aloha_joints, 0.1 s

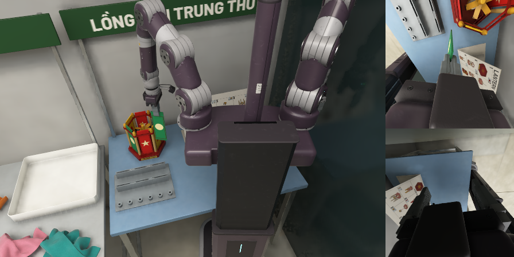R joints 32 12 20 137 0 12 36, 260 -310 379, 0 0 -100, -93 -38 0, 94. L joints 41 27 18 124 -2 11 42, 280 384 331, -1 0 -100, 99 -15 -1, 3. Torso joints 964. Base. Camera -679 137 1140, 72 6 -69, 4 -100 -5
[0.723, 0.480, 0.309, 2.172, -0.041, 0.185, 0.737, 0.03, 0.550, 0.203, 0.342, 2.391, 0.005, 0.205, 0.627, 1.00, 0.964, 0.000, 0.000, 0.000]

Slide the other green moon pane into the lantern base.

[0.628, 0.428, 0.228, 2.131, -0.002, 0.362, 0.594, 0.00, 0.551, 0.203, 0.342, 2.391, 0.010, 0.205, 0.621, 1.00, 0.964, 0.000, 0.000, 0.000]
